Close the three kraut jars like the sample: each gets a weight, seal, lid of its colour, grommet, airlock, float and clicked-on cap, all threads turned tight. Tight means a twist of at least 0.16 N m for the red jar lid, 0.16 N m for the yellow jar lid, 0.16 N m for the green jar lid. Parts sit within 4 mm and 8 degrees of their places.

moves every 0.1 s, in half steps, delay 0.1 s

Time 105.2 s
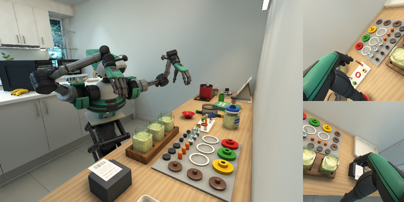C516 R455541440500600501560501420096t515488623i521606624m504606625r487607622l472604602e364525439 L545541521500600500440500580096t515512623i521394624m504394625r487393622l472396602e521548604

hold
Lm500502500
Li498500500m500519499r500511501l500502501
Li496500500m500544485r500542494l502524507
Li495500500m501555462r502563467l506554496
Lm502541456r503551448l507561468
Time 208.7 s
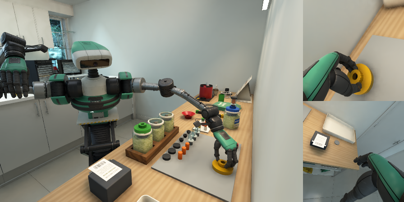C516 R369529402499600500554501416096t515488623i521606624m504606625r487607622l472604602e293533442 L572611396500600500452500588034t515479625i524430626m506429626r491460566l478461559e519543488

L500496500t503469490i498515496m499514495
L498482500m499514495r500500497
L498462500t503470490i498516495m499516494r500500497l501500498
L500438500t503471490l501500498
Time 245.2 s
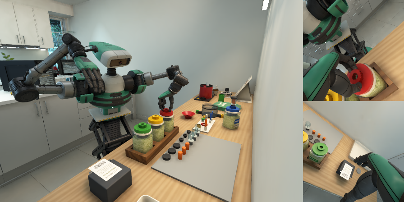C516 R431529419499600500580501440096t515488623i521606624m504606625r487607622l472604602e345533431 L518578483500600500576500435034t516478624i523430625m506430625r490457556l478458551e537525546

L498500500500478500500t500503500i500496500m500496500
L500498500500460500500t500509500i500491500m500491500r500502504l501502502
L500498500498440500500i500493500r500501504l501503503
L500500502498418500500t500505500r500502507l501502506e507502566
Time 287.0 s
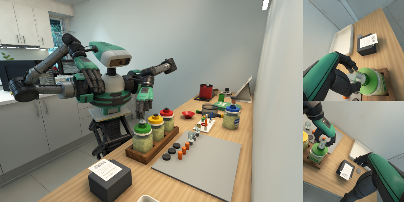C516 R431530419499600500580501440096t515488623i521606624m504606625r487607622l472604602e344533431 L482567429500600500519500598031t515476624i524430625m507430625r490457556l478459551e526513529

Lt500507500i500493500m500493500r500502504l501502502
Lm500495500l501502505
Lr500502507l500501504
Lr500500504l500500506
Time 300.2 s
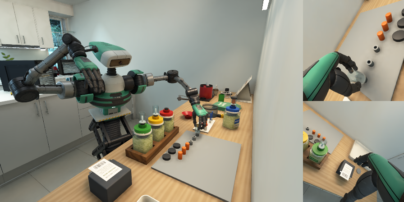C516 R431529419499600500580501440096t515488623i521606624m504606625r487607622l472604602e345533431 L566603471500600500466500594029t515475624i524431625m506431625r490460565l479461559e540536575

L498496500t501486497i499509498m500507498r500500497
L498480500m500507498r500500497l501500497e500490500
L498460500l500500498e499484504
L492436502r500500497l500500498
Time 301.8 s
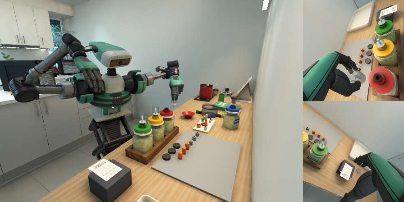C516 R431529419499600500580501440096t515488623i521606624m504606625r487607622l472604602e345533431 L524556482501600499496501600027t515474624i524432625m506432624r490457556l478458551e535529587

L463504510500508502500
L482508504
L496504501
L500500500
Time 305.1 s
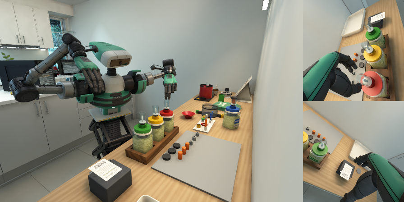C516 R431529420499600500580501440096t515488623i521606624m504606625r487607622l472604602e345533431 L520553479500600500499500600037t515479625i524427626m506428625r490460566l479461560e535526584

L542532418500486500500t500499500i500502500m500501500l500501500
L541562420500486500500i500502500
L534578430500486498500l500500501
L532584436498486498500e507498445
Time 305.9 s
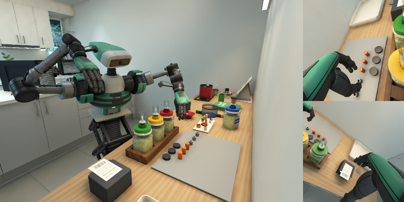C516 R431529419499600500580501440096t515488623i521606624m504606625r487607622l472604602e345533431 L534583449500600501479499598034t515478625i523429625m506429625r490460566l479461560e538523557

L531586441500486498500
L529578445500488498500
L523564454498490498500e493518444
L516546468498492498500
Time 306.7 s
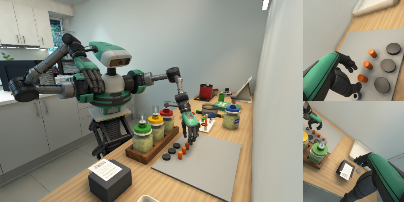C516 R431529419499600500580501440096t515488623i521606624m504606625r487607622l472604602e344533431 L541602435500600500469500595034t515478625i523429625m506429625r490460566l479461560e537529540

hold
L500510502
L498520502
L498526500
L500526500
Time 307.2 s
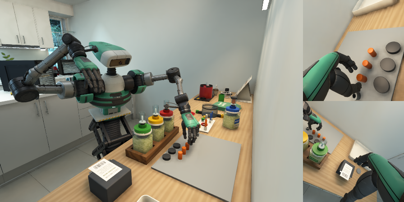C516 R431529419499600500580501440096t515488623i521606624m504606625r487607622l472604602e344533431 L541605435500600500469500595034t515478625i523429625m506429625r490460566l479461560e537531540

L500522500
L500518500
hold
L500502500
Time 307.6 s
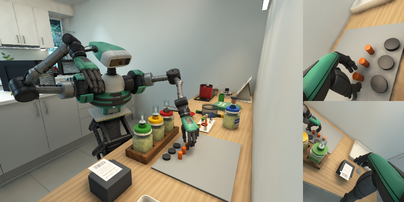C516 R431529419499600500580501440096t515488623i521606624m504606625r487607622l472604602e344533431 L541610435500600500469500595034t515478625i523429625m506429625r490460566l479461560e537532539

hold
Lt500494500i500505500m500506500
Lt500488500i500511500m500511500
Lt500488500i500512500m500512500
Lt500496499i500502499m500502499l500500499
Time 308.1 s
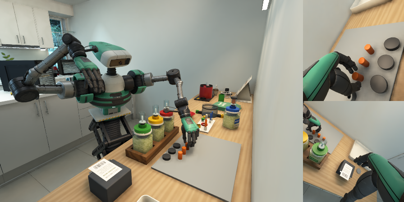C516 R431529419499600500580501440096t515488623i521606624m504606625r487607622l472604602e344533431 L541610435500600500469500595019t515470625i524436626m506436626r490460566l479461560e537532539

Lt501492497i499502498m500503498r500500497l500500497
Lt501491497i499502499l501500497
L500490500
L500470500t500494499i500504500r500500497l501499497
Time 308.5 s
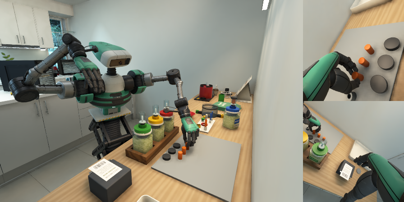C516 R431529419499600500580501440096t515488623i521606624m504606625r487607622l472604602e344533431 L541610435500600500469500595016t516467624i523437625m507437625r491460563l479461557e537532539

L490446500i500505499
L475422499500506500500r500500497e497466513
L456412497500512500500t500492498m499505499r499500497l500500498e496458509
L436412495500516500500e491462506
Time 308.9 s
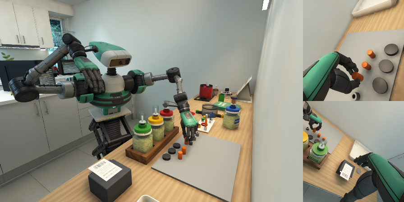C516 R431530419499600500580501440096t515488623i521606624m504606625r487607622l472604602e345533431 L538597435501600500472500596015t515468624i524438625m507438625r491460560l479460555e537526541

L423418493500520502500r500499497l500500498e489466498
L419420492500520502500
L419418492500520500500
L421420492502522500500r499499499l500499499
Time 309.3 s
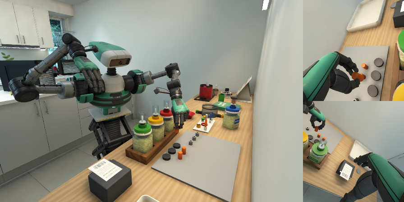C516 R431529419499600500580501440096t515488623i521606624m504606625r487607622l472604602e344533431 L522579433500600500485500599015t515468624i524438625m506438625r490459557l479460552e534519541

L421418492500522500500
L421420492500520502500e480470482
L421420492500520502500r500498499l500499499e476466481
L421420492500518500500
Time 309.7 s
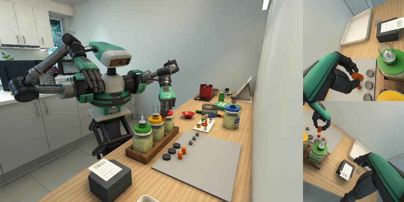C516 R431530419499600500580501440096t515488623i521606624m504606625r487607622l472604602e345533431 L505562432500600500501500600015t515468624i524438625m506438625r490458556l478459552e530513537

L419430492500518500500
L419452492500520500500
L429478494500520500500
L450500494500512500500
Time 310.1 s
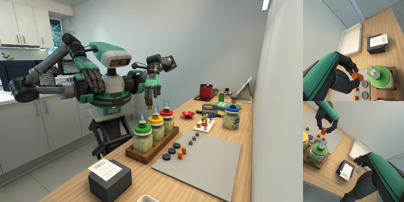C516 R431529419499600500580501440096t515488623i521606624m504606625r487607622l472604602e345533431 L487549430501600500516500599015t515468624i524438625m506438625r490457556l478458551e525509531

L471508496500506502500e491496488
hold
L498500500
hold
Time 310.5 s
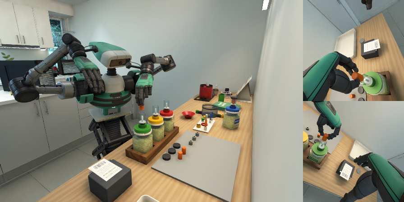C516 R431529419499600500580501440096t515488623i521606624m504606625r487607622l472604602e345533431 L482550429500600500520500598015t515468624i524438625m506438625r490457556l478458551e524508530

hold
L502512500
L502526498
L502532500
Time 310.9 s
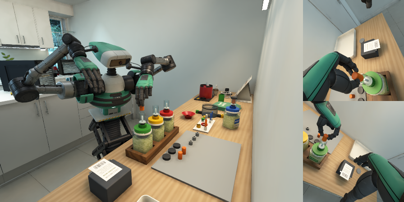C516 R431529419499600500580501440096t515488623i521606624m504606625r487607622l472604602e345533431 L482553429500600500520500598015t515468624i524438625m506438625r490457556l478458551e525509530

L500530500
L500528500
L500524500
L500514500
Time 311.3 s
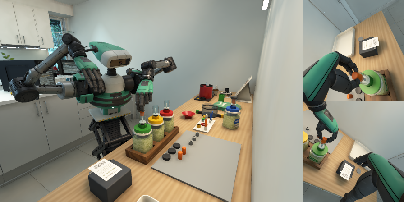C516 R431529419499600500580501440096t515488623i521606624m504606625r487607622l472604602e345533431 L482559429500600500520500598015t515468624i524438625m506438625r490457556l478458551e526511529

hold
hold
Lt500494499m500503499
Lt500498500i500501500m500501500
Lt500501500i500499500m500499500
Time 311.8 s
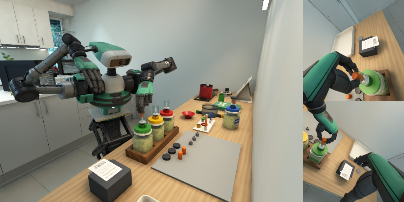C516 R431529419499600500580501440096t515488623i521606624m504606625r487607622l472604602e345533431 L482560429500600500520500598016t515469625i524438625m506438625r490457556l478458551e526512529

Li500498500
Lt500502500i500498500m500498500
Lt500502500i500497500m500497500
Lt500505500i500494500m500494500r500501501l500501501
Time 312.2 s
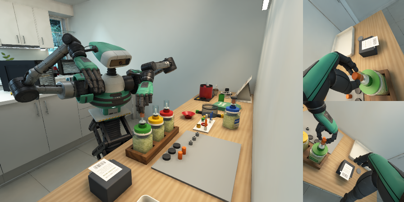C516 R431529419499600500580501440096t515488623i521606624m504606625r487607622l472604602e345533431 L482560429500600500520500598020t515470625i524436625m506436625r490457556l478458551e526512529

Lm500494500r500501502
Li500498500r500502506l501502505
Lm500499500r500501504l501501503
L500496502r500501507l501501506
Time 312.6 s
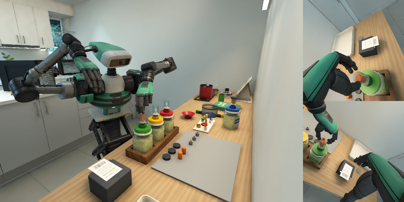C516 R431529419499600500580501440096t515488623i521606624m504606625r487607622l472604602e345533431 L482560429500600500520500598029t515475625i524431625m506431625r490459560l478460555e526512529

L500484502r500501505
L504470501500498500500t500502500i500498500m501498500l500501504e493484504
L524468499500494500500t500503500i500497500
L549478498500488500500r500500501
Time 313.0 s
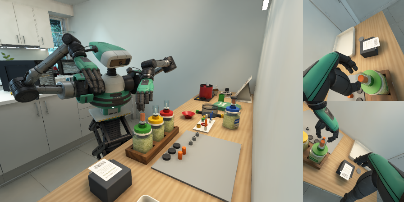C516 R431529419499600500580501440096t515488623i521606624m504606625r487607622l472604602e345533431 L484555429500600500518500598031t515476625i524430625m506429625r490460565l478461559e525510530

L567514496500484500500m500499500
L574550495500482500500
L574570495500482500500
L573574495500482498500e516524507
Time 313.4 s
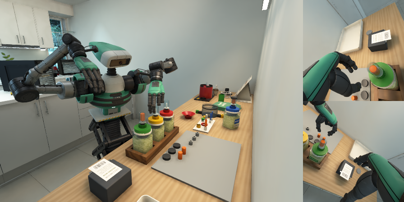C516 R431530419499600500580501440096t515488623i521606624m504606625r487607622l472604602e345533431 L499563428500600500505500600034t515477625i524429625m507429625r490460566l478461559e529514533

L568574494500482498500e511518506
L569574496500480500500
L569576496498480500500
L569578496500482500500
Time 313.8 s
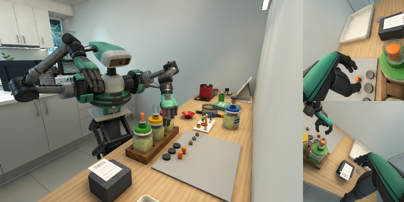C516 R431529419499600500580501440096t515488623i521606624m504606625r487607622l472604602e344533431 L514579427500600500491500600034t515477625i524429625m506429625r490460566l478461559e532519534

L569576496500482498500
L569574496500480498500e505524493
L562568495498482500500e504526489
L554560495498484500500e502524491
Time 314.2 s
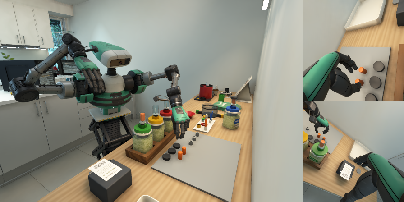C516 R431529419499600500580501440096t515488623i521606624m504606625r487607622l472604602e345533431 L528595426500600500478500597034t515477625i524429625m506429625r490460566l478461559e533526532

L540546498500488498500
L524524499500494498500
L511514502
hold
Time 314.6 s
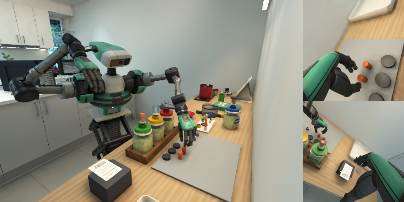C516 R431529419499600500580501440096t515488623i521606624m504606625r487607622l472604602e345533431 L535603425500600500472500596034t515477625i524429625m506429625r490460566l478461559e533529531

hold
hold
L498510498500498500500
L496520499
L496526499
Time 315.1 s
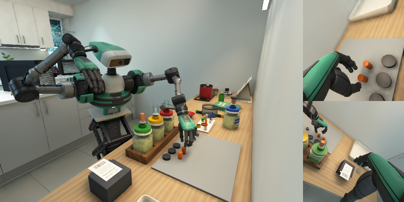C516 R431529419499600500580501440096t515488623i521606624m504606625r487607622l472604602e345533431 L534604425500600500472500596034t515477625i524429625m506429625r490460566l478461559e533530530

L500524500
L500522500
L500518500
L500510502
